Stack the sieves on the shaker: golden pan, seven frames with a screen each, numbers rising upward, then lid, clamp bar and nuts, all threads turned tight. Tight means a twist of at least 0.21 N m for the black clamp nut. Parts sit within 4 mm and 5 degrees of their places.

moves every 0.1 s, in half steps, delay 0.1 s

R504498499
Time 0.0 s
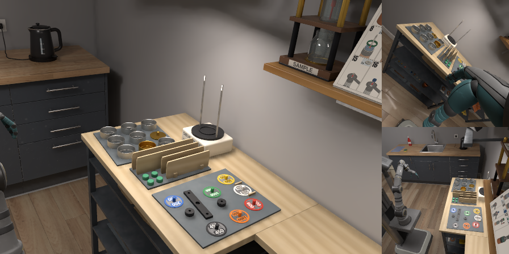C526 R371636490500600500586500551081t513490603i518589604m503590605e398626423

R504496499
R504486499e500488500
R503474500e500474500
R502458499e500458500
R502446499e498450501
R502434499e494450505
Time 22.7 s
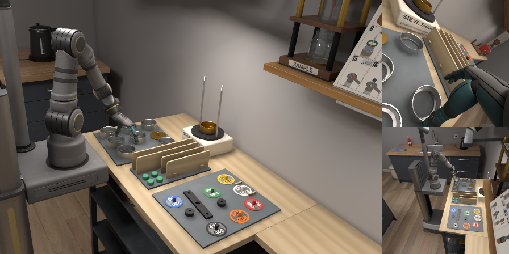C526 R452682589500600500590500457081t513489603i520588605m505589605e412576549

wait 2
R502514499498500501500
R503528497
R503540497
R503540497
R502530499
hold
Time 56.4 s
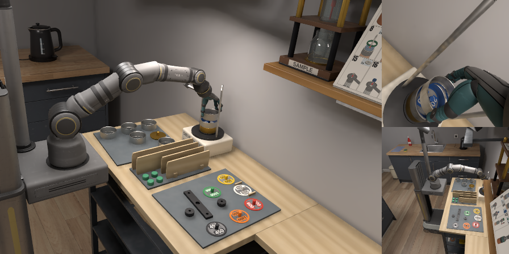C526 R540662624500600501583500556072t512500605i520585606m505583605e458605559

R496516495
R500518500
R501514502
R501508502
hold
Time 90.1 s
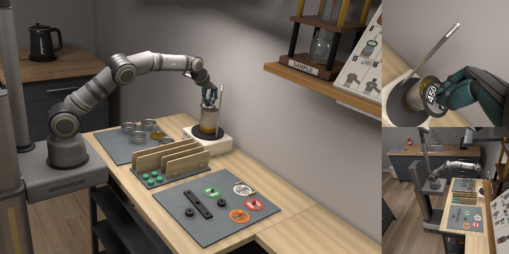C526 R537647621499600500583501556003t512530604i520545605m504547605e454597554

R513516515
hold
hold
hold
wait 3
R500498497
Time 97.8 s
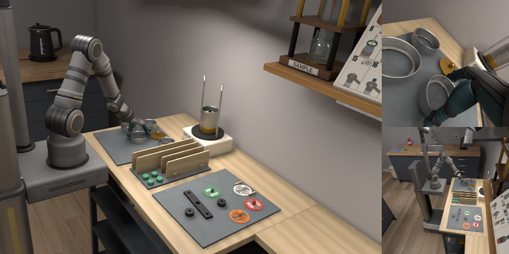C526 R460698622500600500591500542080t513493604i520585605m505586605e421585569

Ri500501500m500496500
Ri500502500m500496500
Rt500501500m500500499
Rt500508502i499493501m500497500
Rt500517502i499488501m500493500
Rt500523502i499487501m500489500
R501492502
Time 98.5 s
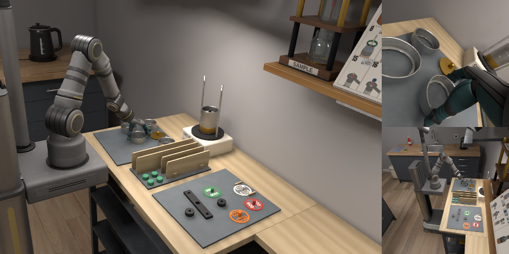C526 R460697622500600500591500543074t513495605i520582606m505582605e421585569

R501476502i499488501m500488499
R508456501
R519440497m500488500
R541428496498498501500
R568420497498496501500
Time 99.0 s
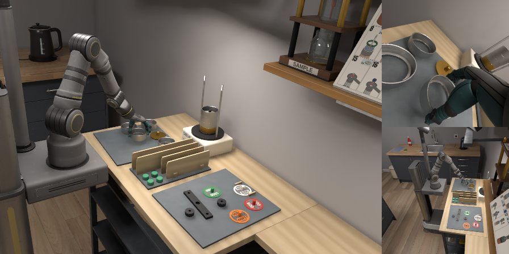C526 R461692622500600500591500543071t513497605i520581605m505581605e420583565

R594418497500494500500
R608418498500494500500
R615420497499494498500
R615422497499494498500
R615424497500492500500
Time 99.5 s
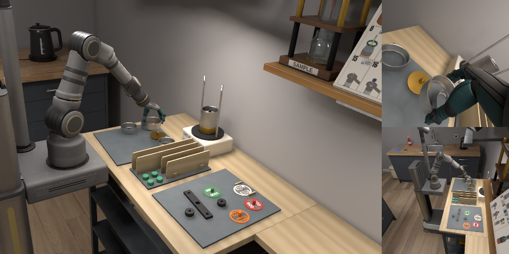C526 R479676622500600500589500545071t513497605i520581605m505581605e423580556

R615424497500492500500
R615424497502492499500
R615424497500494500500
R615426497500494500500
R615428497500494500500
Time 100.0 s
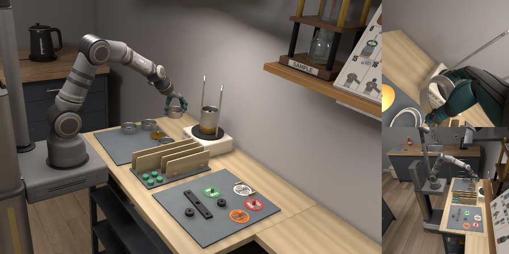C526 R502660621500600500587500549071t513497605i520581605m505581605e432582553

R619434499502492499500
R623442503502492499500
R624456508502492499500
R618474516
R594494515502496499500
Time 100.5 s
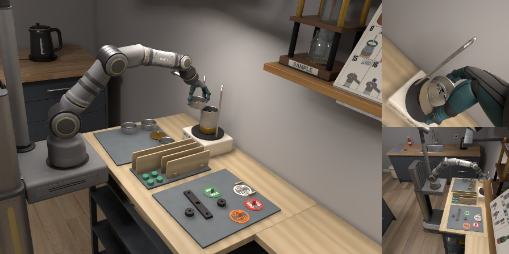C526 R527647622499600500584501554071t513497605i520581605m505581605e448591555

R560510512
R529516504500498497500
hold
R503504500
hold
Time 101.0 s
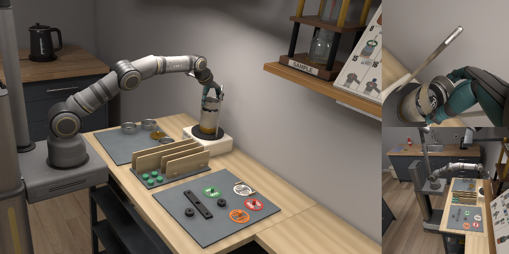C526 R540648624500600500583500556071t513497605i520581605m505581605e457604560

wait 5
R499498498
hold
hold
hold
R499504498
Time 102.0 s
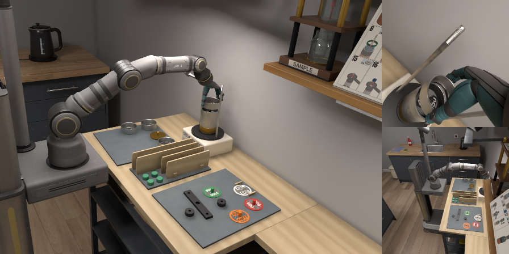C526 R540648624500600500583500556071t513497605i520581605m505581605e457603560

R497508497
R497514497
R499518496
R502518499
R501514502
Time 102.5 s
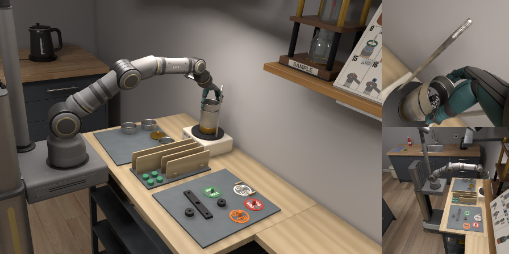C526 R539651623500600500583500556071t513497605i520581605m505581605e457603559

R501508502
R501504502
hold
hold
hold
hold
